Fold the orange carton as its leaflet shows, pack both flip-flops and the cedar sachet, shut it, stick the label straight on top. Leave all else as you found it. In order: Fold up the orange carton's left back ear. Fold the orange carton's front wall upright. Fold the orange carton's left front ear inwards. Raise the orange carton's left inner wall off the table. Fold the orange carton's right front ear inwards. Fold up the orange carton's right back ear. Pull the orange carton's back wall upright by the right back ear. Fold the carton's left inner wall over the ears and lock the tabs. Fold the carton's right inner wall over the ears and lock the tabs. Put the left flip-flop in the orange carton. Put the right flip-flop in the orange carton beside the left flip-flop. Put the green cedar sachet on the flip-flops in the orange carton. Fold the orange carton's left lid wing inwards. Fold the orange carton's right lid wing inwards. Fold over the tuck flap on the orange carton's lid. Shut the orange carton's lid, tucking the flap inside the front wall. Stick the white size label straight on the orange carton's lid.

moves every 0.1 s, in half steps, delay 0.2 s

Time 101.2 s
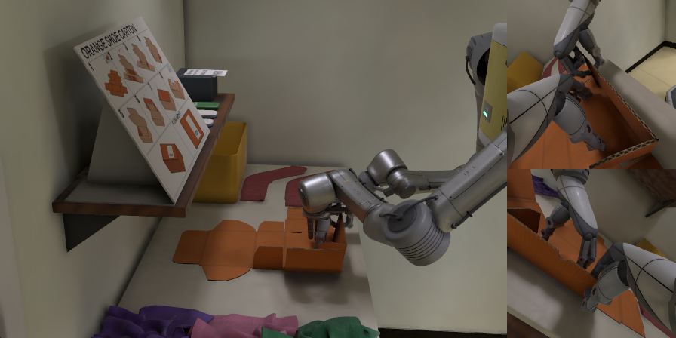C521 R559690638480598500402480501005t516528623i521548620m507549568r489547560e677657665 L546694616500600500485500401097t509505634i525392635m507392635r489390631e581633515

Rt500514496 L501520498
Rt500514495 L502498497500500500500
R501498498t500517495i502490494
Rt500517495 Lm500500501
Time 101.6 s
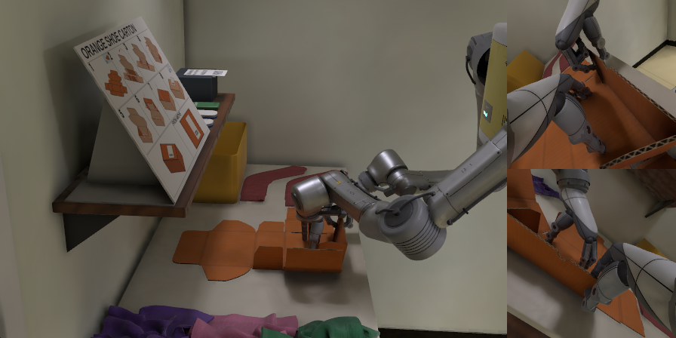C521 R560690638479598500402479501004t516528623i521548620m507549568r489547560e677657665 L544697618500600501485501401099t509507633i525391635m507392634r489390631e580632518

Rt500517495 L503498499
Rt500517495
Rt500517495 L504500498
Rt500517495 L504512498
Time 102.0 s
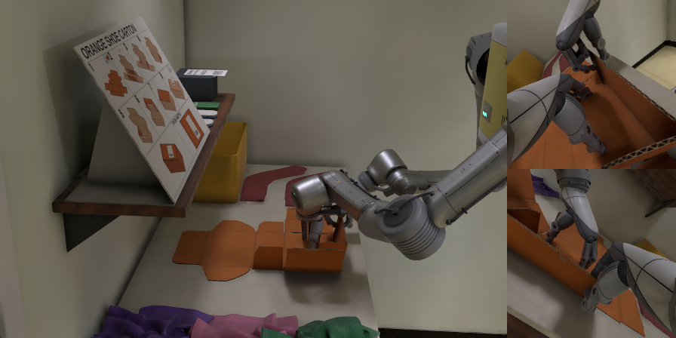C521 R559690638480598500402480501004t516528623i521548620m507549568r489547560e677657665 L544697618500600501485501401099t509507633i525391635m507392635r489390631e580632518

R504498498t500517495 L504528498
Rt500517495 L503530495
R503500499t499516494 L503528492494498498500m500498501
Rt499516494 Lt500498501m500497502
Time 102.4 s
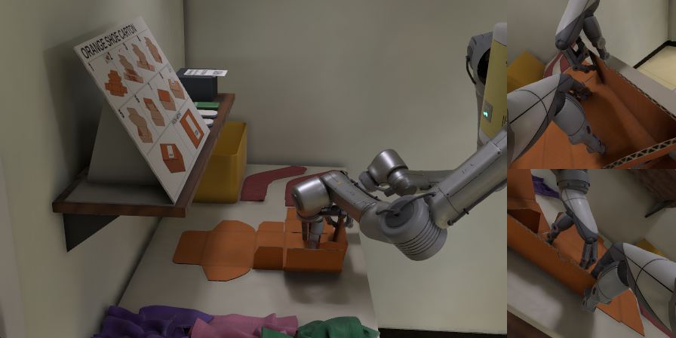C521 R560690638479598500402479501004t516528623i521548620m507549568r489547560e677657665 L544697619499600502485502401100t509508633i525391635m507393634r489390631e580633519

Rt499516494 L503528492m499497502
Rt499514495i502491494 Lt500498501m499496503
R498498499t500506498i501496498 Lt500498501
R496496499t500499500i500500501
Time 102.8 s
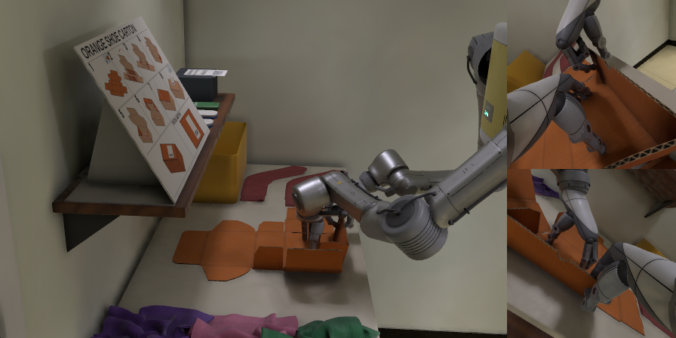C521 R560690638479598500402479501004t516528623i521548620m507549568r489547560e677657665 L544697619499600502486502401100t509508634i525391635m507393634r489390631e580632519

R494494498i500501500 L503528492494500498500t500498500m499495502
R493494500 Lm499495502
R490486500t500500499i500501500 Lt500498500m499494502
R488472504t500498500i500502501
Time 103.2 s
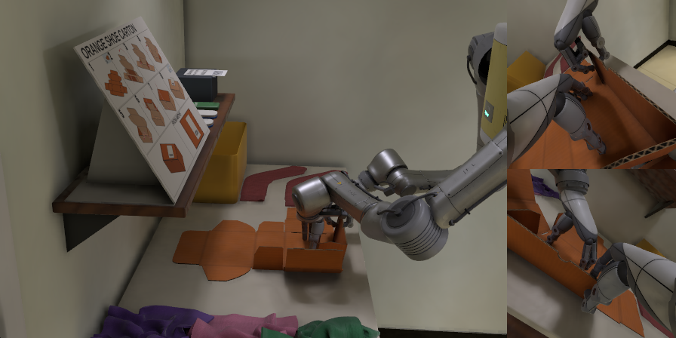C521 R559690638479598500402479501007t516526624i521550621m507549568r489547560e676657665 L544697618499600502485502401099t509507634i525391635m507393635r489390631e580633519

R487458505t499495499i498508501m500499502r500499502 Lt500497500
R484448509t499493499i497517502m500498507r500499506
R482450512500496500500t498490501i496526501m500498508r500499507 Lm498494502
R479456517501490498500t497486505i496524500m500499507r500499506
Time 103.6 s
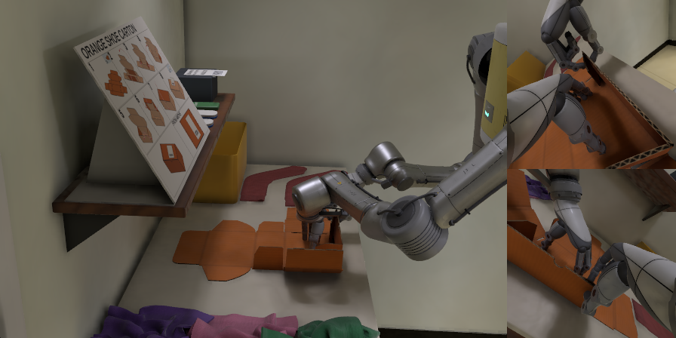C521 R556682639479598500402479501017t515520623i520559622m507548570r489546562e671658667 L544697618499600502485502401099t509507633i525391635m507392635r489390631e580633519

R475472526501478498500t497485508i498516500m500500506r500499505 Lt500497501m498494502
R470484533501468498500t498491509i499509503r500498504
R470492538501462498500t499495506i500505505r500499503 Lm498494502
R470494540502460497500t500502503 Lm498493502
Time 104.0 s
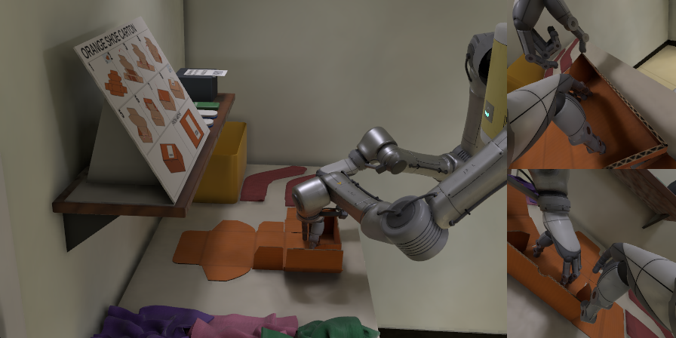C521 R552676642480598499403480490043t512505630i516582623m507547578r489544569e665656675 L544697618499600503485502401099t509507633i525391635m507392635r489390631e580633519

R470494540501460496500m500500501
R471494539499460497500
R471494539499460497500t501503499 Lt500497501
R473494540501460496500t501503498 Lm498492501
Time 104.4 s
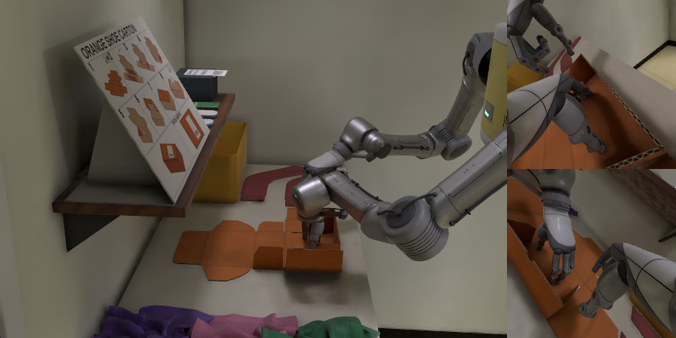C521 R546674650484599495409483463045t511506634i516586628m507547580r489544571e656644698 L544697618499600503485503401099t509507633i525391635m507392636r489390631e580633518

R473492540501460496500t501503497
R473494540499462497500t501503497 Lm498491501
R471500536499462497500t501502497
R471508529499462497500t501502498
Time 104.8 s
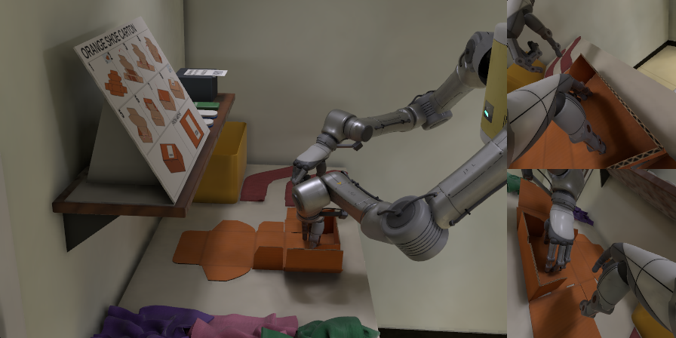C521 R540673659488599491425485435040t512510631i517586628m507547580r489544571e642621719 L544697618499600503485503401099t509507634i525391635m507392636r489390631e580633518

R469516518501462498500t501502498
R467524506501460498500t501502498 Lm498490501
R466530501502460497500
R467532499501460498500t501501498
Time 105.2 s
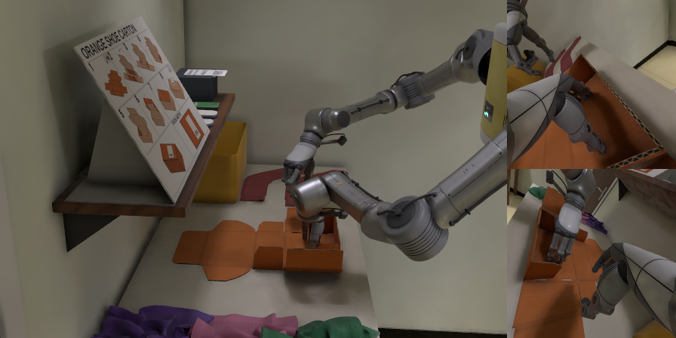C521 R534676663492599489446487417037t513513628i517586628m507547580r489544571e628610722 L544697618499600503485503401099t509506634i525391635m507392636r489390631e580633518

R468532500503462499500
R467530502503462499500t500501499 Lm498490500
R467530502503462499500
R470534501503462499500 Lm498489500
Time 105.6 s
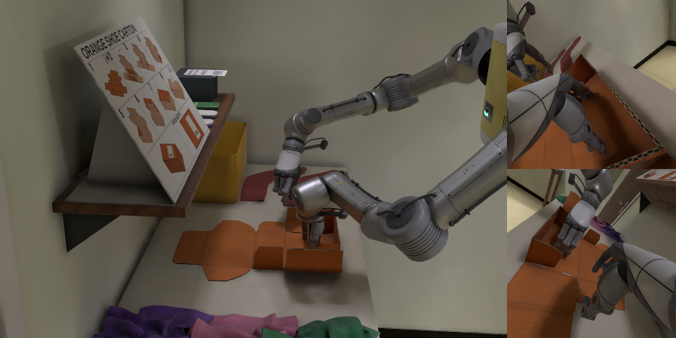C521 R528682663495599489468488406036t513514626i517586628m507547580r489544571e618612717 L544697618499600503485503401099t509506634i525391635m507392636r489390631e580633518

R478550500503470499500
R487568498501482498500
R494564498
R498542496
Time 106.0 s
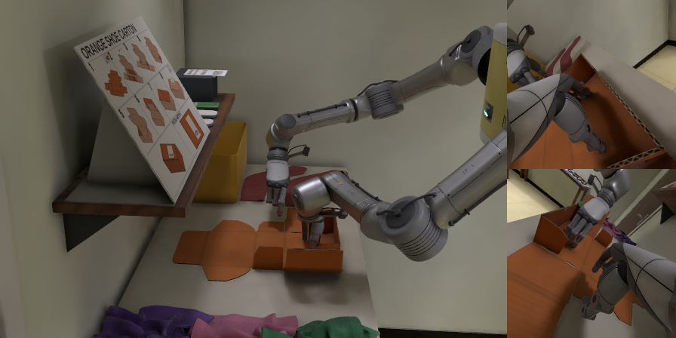C521 R523691663499599489491489401036t513515626i517586628m507547580r489544571e605616707 L544697618499600502485502401099t509506634i525391635m507392635r489390631e580633518

R501520496
R500508493
R500504490 Lm498489500
R498502484
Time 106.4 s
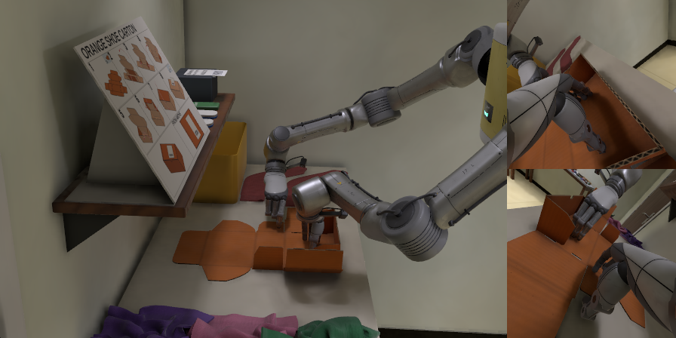C521 R523699662499599489492489401036t513514626i517586628m507547580r489544571e601620702 L544697618499600502485502401099t509506634i525391635m507392635r489390631e580633518

R498502484500500500500
R499502487t500502500
R499502487 Lt500499500
R499502487
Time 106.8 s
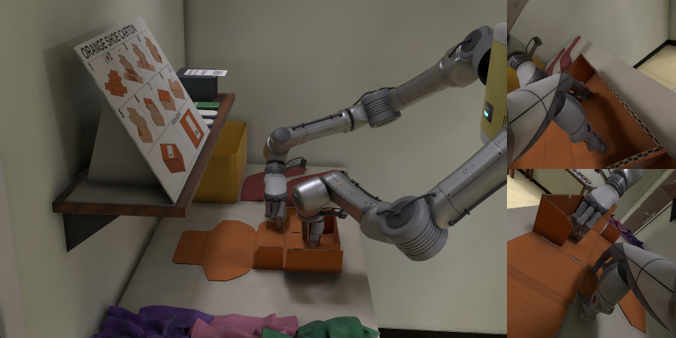C521 R522699660499599490493490401037t513514626i517586628m507547580r489544571e601620701 L544697618499600502485502401099t509506634i525391635m507391635r489390631e580633518

R500498490
R500492493t501504501 Lm497488501
R501486496
R499482494t501506500
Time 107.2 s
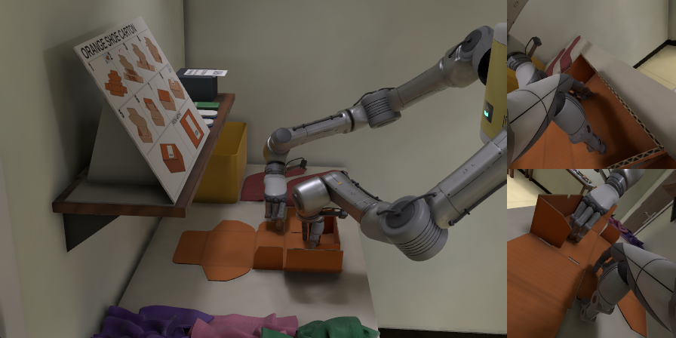C521 R522698658499599490492490401039t513511626i517586628m507547580r489544571e601620701 L544697618499600502485502401099t509506634i525391635m507392635r489390631e580633518

R500478493t501507499
R500472490t502508499
R498468484t502509499
R500464476t502509499
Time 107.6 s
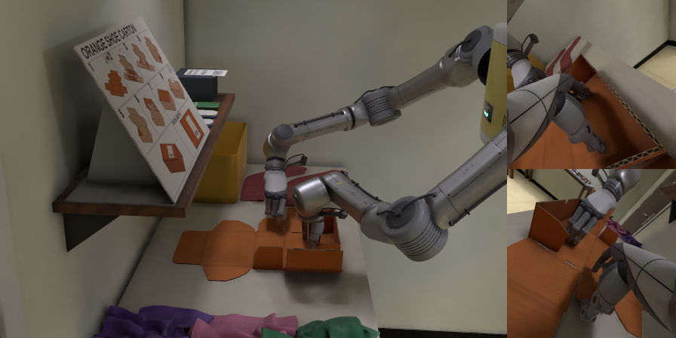C521 R522695658499599490492490401039t513511627i517586628m507547580r489544571e601619702 L544697618499600503485502401099t509506634i525391635m506392635r489390631e580633518

R497460464t502510499
R497460454t502511498 Lm497487500
R496468445
R495482436t502511499 L502530497
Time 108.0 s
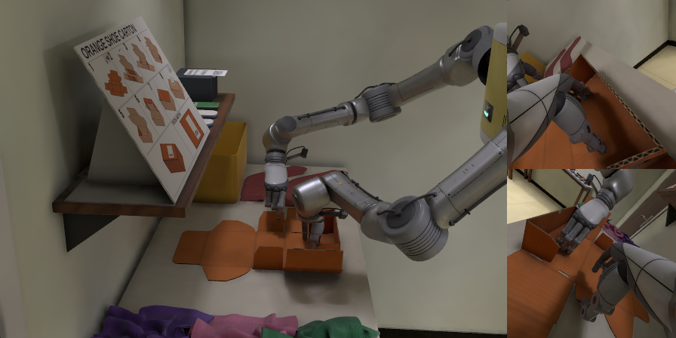C521 R522687653499600490492490401039t513511627i517586628m507547580r489544571e602617704 L544697618499600503485503401099t509506634i525391635m506392635r489390631e580633518

R497498433t502510500 Lm498486500
R498514436t501508501
R499530444e486518471
R498538453
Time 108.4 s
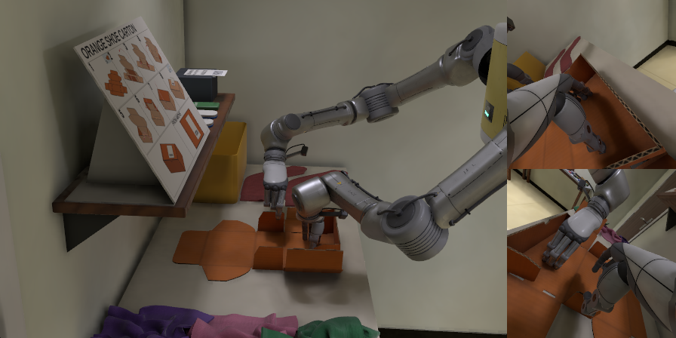C521 R521683641499600491493491401027t515524624i517586628m507547580r489544571e599617702 L544697618499600503485502401099t509506634i525391635m506392635r489390631e580633518

R499542466t499496501
R498542477t499494501 Lm497487499
R500536486t499492501 Lt500500501
R500526490t499493501
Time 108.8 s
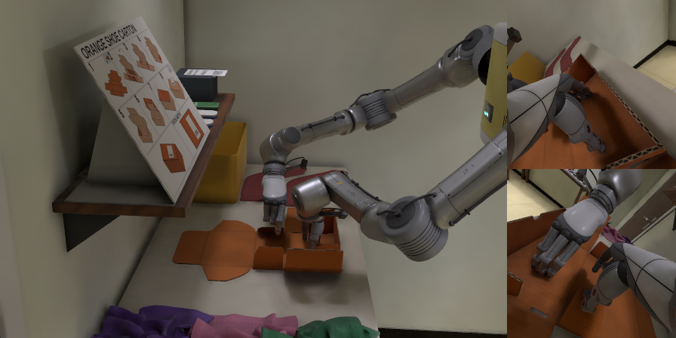C521 R520691631499599490493490401027t515524625i517586628m507547580r489544571e596622695 L544697618499600503485502401099t509506634i525391635m506390635r489390631e580633518

R500516493t499493500
Rt499494501 Lm499492500
Rt499495500 Lm499493501
Lm499494501
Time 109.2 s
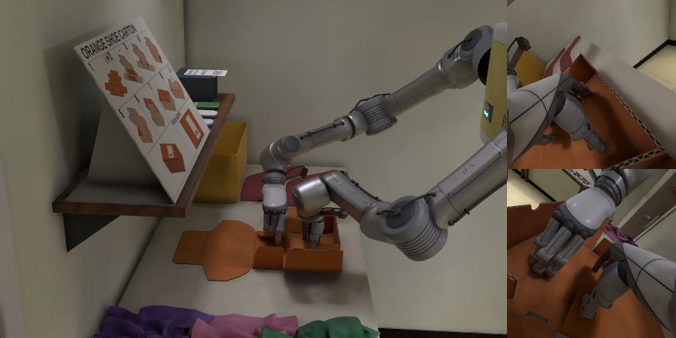C521 R520695630499599490492490401034t514516626i517586628m507547580r489544571e596624693 L544697618499600502485502401101t509506634i525391635m506387635r489390631e580633519

Rt500500499i500500499 Lm499495501
R497498508502500501500t501506496i500496495 Lm499496501
R495494514i500496496 Lt500500499
R492492519503500502500i500495497 Lm500497501
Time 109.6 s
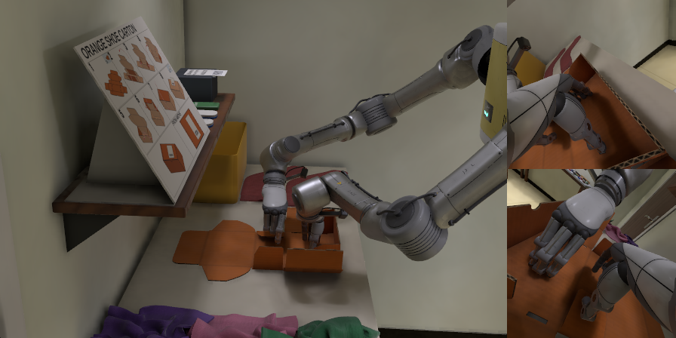C521 R520695630499599490492490401034t514515625i517585626m507547580r489544571e596623693 L544697618499600502486502401101t509506634i525391635m506387635r489390631e580633519

R491492520503500502500i500495500 Lm500498501
R489490524503500502500i500495500
R488490525503500502500t500501500i500495500 Lm500499502
R488490525502500504500t500499501i501495500 Lt500498501m500500502
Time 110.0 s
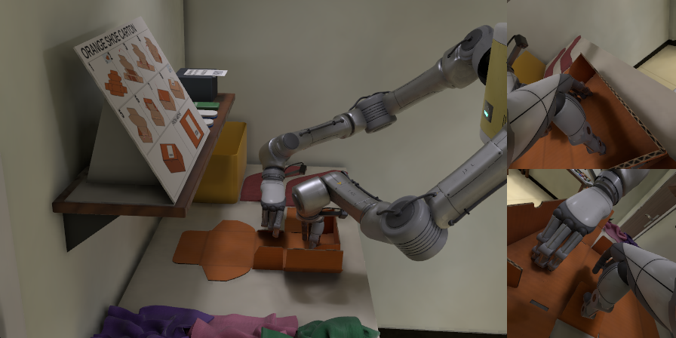C521 R519693634498600492493492401027t515519622i517579624m507547580r489544571e596622694 L544697618499600502486502401102t509508633i525391635m506388635r489390631e581633519

R489492527501500506500i501495500
R489494527i501495500 Lt500497501m500501502
R489496527501500503500i500495500
R488496525501500503500i500495500 Lm500502502
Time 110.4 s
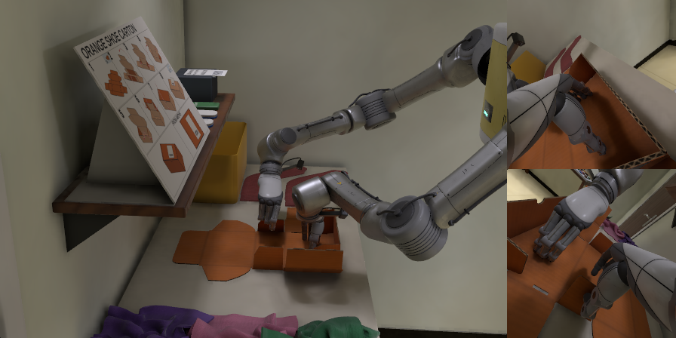C521 R516691640494600493493493401025t514518623i518573624m507547580r489544571e596620696 L544697619499600502486502401102t509508633i525391635m506388635r489390631e581633519

R489496527502500504500i500495500 Lt501496501
R489498527502500504500i501495500 Lm500503503
R490498525504500505500i501495500
R492500523505500503500i501495500 Lt501495501m500504503
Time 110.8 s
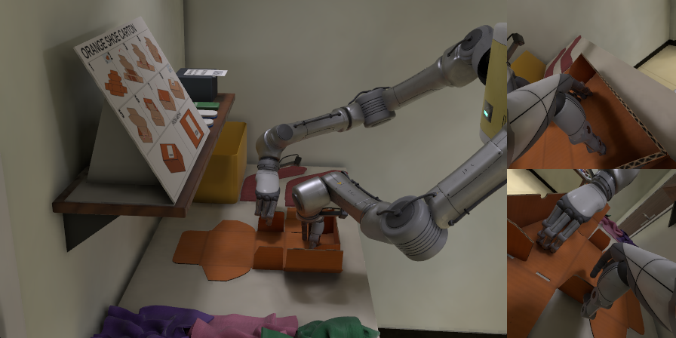C521 R513690646492599494493494400022t514518623i518567624m507547580r489544571e596619698 L544697619499600502486502401102t509508633i525391635m506388635r489390631e581633519

R493502522506500502500i500495500
R493502517507502500500i500495500 Lm500505502
R494502513509502501500i500495500 Lt501494502
R496500507i501495500 Lm500506502
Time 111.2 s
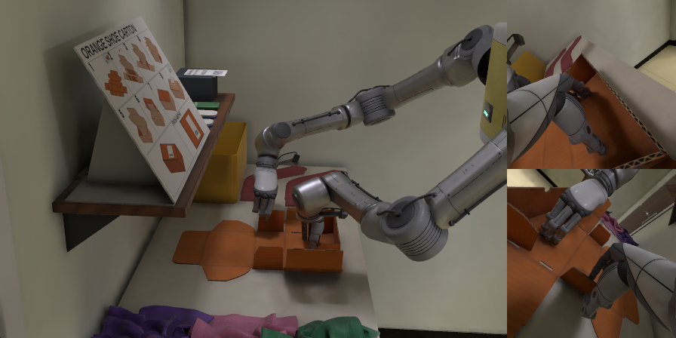C521 R512690651490600498493498400019t514518623i519561624m507547580r489544571e596618698 L544697619499600503486503401102t509508633i525391635m506389635r489390631e581633518

R498500503t501506499i501497498
Rt500503499i500499499 Lt501493502m500506503
Rt501505499i500498500 Lm500507503
Rt501506500
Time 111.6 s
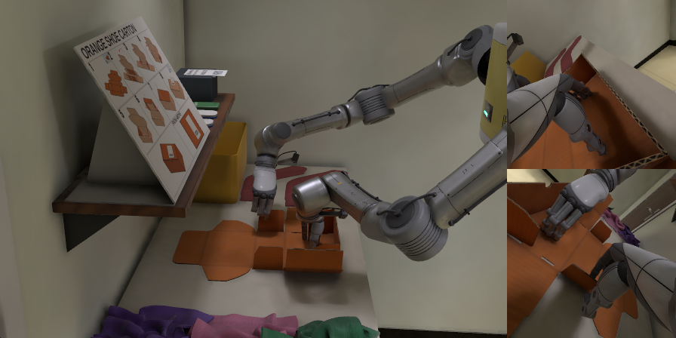C521 R511691652490599501492500400014t515522622i520557623m507547580r489544571e596617699 L544697619499600503486503401102t509508634i525391635m506389635r489390631e581633519

Lt501493501m500508502
Rt501505500 Lt501492501
Rt501505500 Lm500509502
Rt501505500 Lm500509503
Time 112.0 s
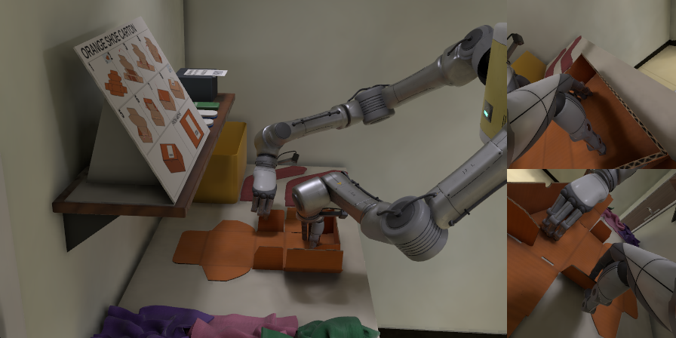C521 R511691652490599501492500400008t516527622i520555624m507547580r489544571e596617699 L544697619499600503486503401102t509508633i525391635m506389635r489390631e581633519

Rt501505500
Rt501505500 Lm500510503
Rt501505500 Lt501491502
Rt501505500 Lt501490502m500511503
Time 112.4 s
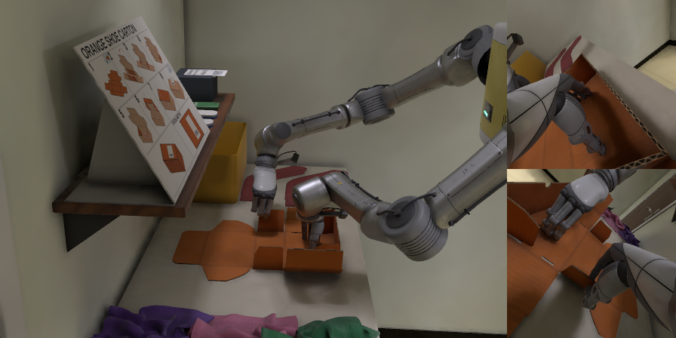C521 R511691652490599501492500400002t517533622i520555624m507547580r489544571e596617699 L544697619499600503486503401102t509508633i525391635m506389635r489390631e581633519

Rt501505500
Rt501505500 Lm500512503
Rt500505498i501494497m500500499r500500499 Lt502489502
R504496498501500503500t501511495i503487492m500500497r500500497 Lm500513502
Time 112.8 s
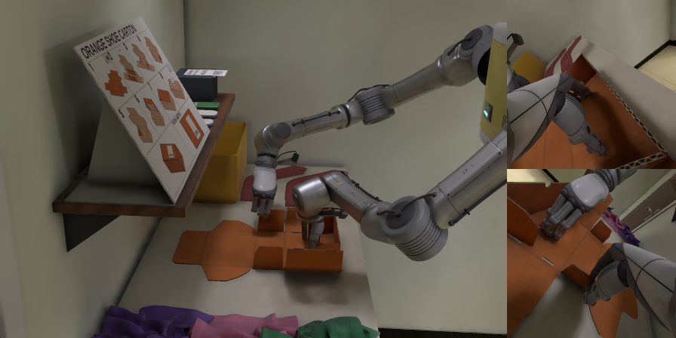C521 R511691652490599501492500400000t518538622i520555624m507547580r489544571e596617699 L544697619499600503486503401102t509508633i525391635m506389635r489390631e581633519

R511490498499500504500t501517492i504481487m500500496
R521482497500500507500t501517493r500500497 Lt502488503
R533476498502500508500t501517493i504482488m500500497r500500497 Lm500514503
R543474498500500510500t501517493m500500497r500500497 Lt502487503
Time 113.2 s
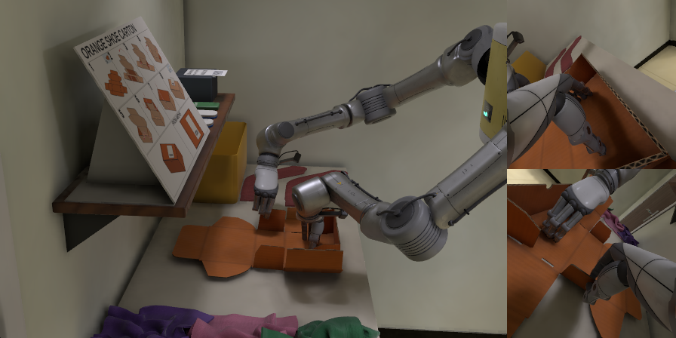C521 R513689652486599501492500400000t518540622i520554623m507547577r489544568e599617701 L544697619499600503486503401103t509509633i525391635m507389635r489390631e581633519

R553478497502500511500t501517493m500500497r500500497e547490544
R558484496501500513500t501517493i504481487m500500497r500501497 Lm500515502
R562492494501500513500t501517493m500500497r500501497
R562502494501500513500t501517493m500500497r500501497 Lm500516502
